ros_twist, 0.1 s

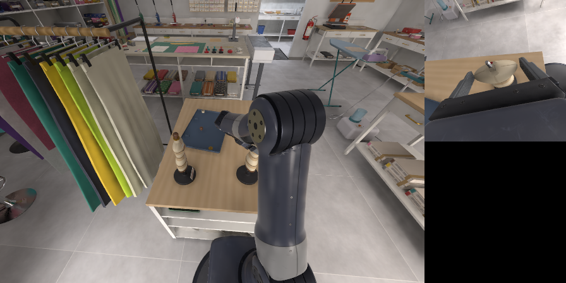R 528 1 1018, 18 -70 -70, -97 -25 0, 104. Base. Head 6 45. Camera 22 162 1534, 70 7 -71, 10 -100 0

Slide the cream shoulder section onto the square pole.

twist: {linear: {x: 0.000, y: 0.000, z: 0.000}, angular: {x: -0.04, y: 0.01, z: 0.00}}
gripper: {position: 0.109}
cmd_vel: {linear: {x: 0.000, y: 0.000}, angular: {z: 0.00}}
head: {pan: 0.00, tilt: 0.00}
